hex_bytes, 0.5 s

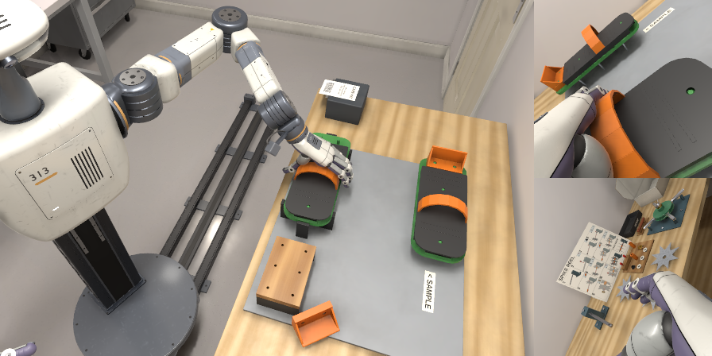R -305 552 114, 97 20 14, 7 29 -95, 96, tips 15 -12 123, 21 106 124, 4 106 125, -13 107 122, -28 104 102. L 122 812 685, 4 100 -3, -95 5 31, 96, tips 15 34 109, 21 -127 109, 4 -128 110, -13 -128 107, -30 -122 87. Base. Camera 880, -1 76 65, 100 1 0

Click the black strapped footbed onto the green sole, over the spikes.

7E37FA7BA8068117FD0008008008008008008008008008008008008008008008007D7814960800800800000800800800800800800800800800800800800800800800800800800
